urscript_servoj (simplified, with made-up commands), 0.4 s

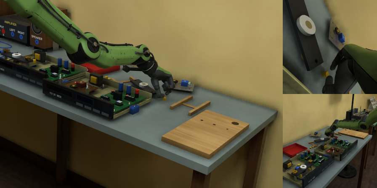R joints 30 33 46 -43 0, 562 -583 2, -15 -45 -88, 95 -31 0, 8, tips 18 30 105, 18 63 106, 6 43 71, -10 41 63. Torso joints 749. Base. Camera -1130 -915 682, 90 23 -37, 28 -96 8
servoj([0.5194, 0.5794, 0.8042, -0.7575, 0.0056])
rq_move(234)
set_thumb([0.018, 0.030, 0.105])
set_index([0.018, 0.063, 0.106])
set_middle([0.006, 0.043, 0.071])
set_ring([-0.010, 0.041, 0.063])
set_torso([0.749])
set_base([0.000, 0.000, 0.0000])

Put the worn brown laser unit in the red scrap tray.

servoj([0.5287, 0.5936, 0.8645, -0.8836, 0.1425])
rq_move(222)
set_thumb([0.018, 0.027, 0.107])
set_index([0.017, 0.065, 0.108])
set_middle([0.006, 0.043, 0.073])
set_ring([-0.010, 0.040, 0.066])
set_base([0.000, 0.000, -0.0001])
